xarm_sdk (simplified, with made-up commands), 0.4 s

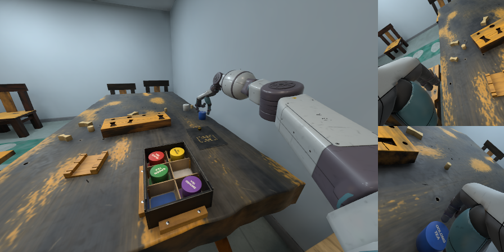R 938 -648 1041, 0 0 -100, 95 31 0, 45, tips 21 13 153, 22 102 155, 9 55 92. L 649 250 1286, 0 0 -100, -100 0 0, 119, tips 21 14 152, 30 -130 154, 6 -130 154. Base. Head -34 24. Camera 239 -52 1324, 76 -51 -41, -56 -83 0
right.set_servo_cartesian([938.4, -648.1, 1040.8, -179.8, 0.1, 108.0])
right.set_gripper_position(321)
right.move_thumb(21.3, 13.1, 153.1)
right.move_index(21.6, 102.4, 154.8)
right.move_middle(8.8, 54.5, 92.5)
left.set_servo_cartesian([649.3, 250.5, 1286.1, 180.0, 0.0, -90.0])
left.set_gripper_position(850)
left.move_thumb(21.5, 13.6, 151.9)
left.move_index(29.9, -129.6, 153.6)
left.move_middle(5.8, -130.2, 154.5)
base.move(0.0, 0.0, 0.0)
head.move(-33.9, 23.9)

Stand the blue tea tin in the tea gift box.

right.set_servo_cartesian([938.4, -648.2, 1040.5, -179.8, 0.1, 108.0])
right.set_gripper_position(190)
right.move_thumb(21.3, 26.8, 153.1)
right.move_index(21.6, 90.0, 154.8)
right.move_middle(8.8, 54.2, 92.1)
left.set_servo_cartesian([649.4, 250.5, 1286.0, 180.0, 0.0, -90.0])
base.move(0.1, 0.0, 0.0)
